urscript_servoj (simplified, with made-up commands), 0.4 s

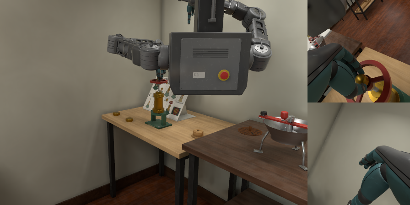R joints 125 16 -75 93 57 -102 80, 517 14 694, 52 1 -85, 84 -19 51, 96, tips 15 -12 123, 21 106 124, 4 106 125, -13 107 122. L joints 104 44 -103 90 -47 104 63, 455 208 322, 0 -1 -100, 96 27 0, 16, tips 16 -30 124, 23 -63 125, 7 -60 125, -10 -43 56. Torso joints 406. Base. Camera -1128 220 564, 97 1 -25, 1 -100 0
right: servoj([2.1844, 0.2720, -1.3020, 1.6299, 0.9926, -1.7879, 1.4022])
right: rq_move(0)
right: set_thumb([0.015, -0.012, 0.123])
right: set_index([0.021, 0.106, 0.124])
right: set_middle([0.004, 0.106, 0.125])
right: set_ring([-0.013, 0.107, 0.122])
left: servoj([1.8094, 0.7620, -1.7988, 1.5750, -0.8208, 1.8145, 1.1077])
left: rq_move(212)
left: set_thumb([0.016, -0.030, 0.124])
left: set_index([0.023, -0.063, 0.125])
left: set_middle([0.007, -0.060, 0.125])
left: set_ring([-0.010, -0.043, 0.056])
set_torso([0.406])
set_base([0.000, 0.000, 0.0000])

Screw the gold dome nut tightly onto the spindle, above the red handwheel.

left: servoj([2.0380, 0.5552, -2.0787, 1.6600, -0.9849, 1.9215, 0.3256])
left: rq_move(251)
left: set_thumb([0.019, -0.052, 0.116])
left: set_index([0.021, -0.048, 0.120])
left: set_middle([0.006, -0.053, 0.122])
left: set_ring([-0.010, -0.042, 0.056])
set_base([0.000, 0.000, 0.0002])
